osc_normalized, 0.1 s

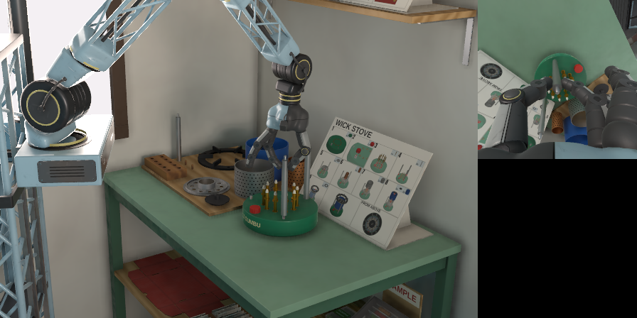R 660 108 1030, -4 1 -100, -94 33 4, 12, tips 0 -20 175, 30 95 176, 0 15 178, -30 101 174. Base. Camera 386 -1726 1717, 7 94 -34, 100 -8 1

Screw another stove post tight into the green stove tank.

[-0.002, 0.002, -0.016, 0.000, 0.000, 0.000, 1.00, 0.000, 0.000, 0.000, 0.000, 0.000, 0.000, 0.000, 0.000, 0.000, 0.000, 0.000, 0.000, 0.000, 0.000, 0.000]
